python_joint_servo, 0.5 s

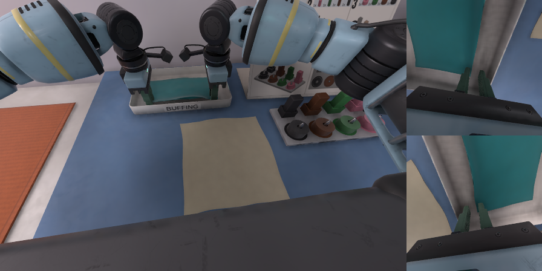R joints 125 21 -90 79 92 -91 -30, 585 -96 28, 0 0 -100, 100 -3 0, 20. L joints 126 23 -92 79 93 -90 -36, 591 117 29, 1 1 -100, -100 3 -1, 20. Torso joints 331. Base. Camera 208 -10 368, 54 -7 -84, -14 -99 0
right.servo_j([2.184, 0.364, -1.577, 1.384, 1.613, -1.586, -0.521])
right.gripper.move(0.020)
left.servo_j([2.205, 0.402, -1.612, 1.385, 1.631, -1.572, -0.622])
left.gripper.move(0.020)
torso.move(0.331)
base.move(0.000, 0.000, 0.000)

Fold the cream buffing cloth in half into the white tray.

right.servo_j([2.219, 0.366, -1.549, 1.387, 1.639, -1.634, -0.518])
left.servo_j([2.241, 0.400, -1.584, 1.385, 1.657, -1.619, -0.618])
